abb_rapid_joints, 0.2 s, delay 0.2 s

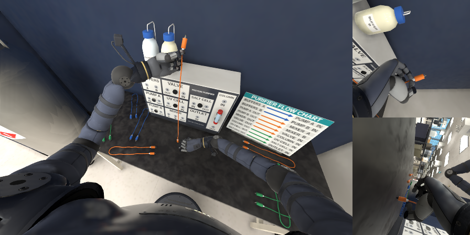R joints 40 21 -79 59 -39 46 -3, 482 42 50, 51 72 -47, -80 59 4, 21, tips 16 22 107, 17 72 107, 6 44 74, -10 40 66, -22 39 60. L joints 35 32 -18 120 70 -40 109, 538 62 592, 5 -93 37, -93 9 35, 0, tips 18 -37 106, 19 -53 108, 6 -45 65, -10 -43 57, -22 -41 52. Torso joints 878. Base. Head 11 52. Camera 125 14 763, 61 12 -78, 19 -98 0
T_ROB_R: MoveAbsJ [39.5,21.3,-79.4,59.4,-38.9,46.2,-2.9], vmax, fine, tool0;
T_ROB_R: g_MoveTo 20.7;
T_ROB_R: Set_thumb [16.4,22.0,106.8];
T_ROB_R: Set_index [16.9,71.7,107.1];
T_ROB_R: Set_middle [6.2,43.7,74.2];
T_ROB_R: Set_ring [-9.8,40.1,66.1];
T_ROB_R: Set_little [-21.6,39.1,59.9];
T_ROB_L: MoveAbsJ [34.8,31.9,-18.5,119.6,70.3,-39.9,109.4], vmax, fine, tool0;
T_ROB_L: g_MoveTo 0.0;
T_ROB_L: Set_thumb [17.6,-37.3,106.4];
T_ROB_L: Set_index [19.3,-52.8,108.4];
T_ROB_L: Set_middle [6.5,-44.9,65.0];
T_ROB_L: Set_ring [-9.8,-42.8,57.5];
T_ROB_L: Set_little [-21.5,-41.1,52.1];
Set_torso [878.0];
Set_base [0.0,0.0,0.0];
Set_head [11.0,51.6];

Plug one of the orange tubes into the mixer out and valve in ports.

T_ROB_R: MoveAbsJ [40.4,18.8,-79.6,56.0,-39.5,47.0,-3.7], vmax, fine, tool0;
T_ROB_R: g_MoveTo 20.6;
T_ROB_R: Set_thumb [16.4,22.1,106.5];
T_ROB_R: Set_index [16.9,71.8,107.1];
T_ROB_R: Set_middle [6.2,43.7,73.5];
T_ROB_R: Set_ring [-9.9,39.6,65.8];
T_ROB_R: Set_little [-21.2,39.3,59.1];
T_ROB_L: MoveAbsJ [34.8,31.8,-18.5,119.6,70.2,-39.9,109.4], vmax, fine, tool0;
T_ROB_L: Set_thumb [17.8,-42.0,103.8];
T_ROB_L: Set_index [20.0,-48.1,105.5];
T_ROB_L: Set_middle [6.5,-44.9,64.6];
T_ROB_L: Set_ring [-9.9,-42.9,57.5];
T_ROB_L: Set_little [-21.2,-41.6,51.3];
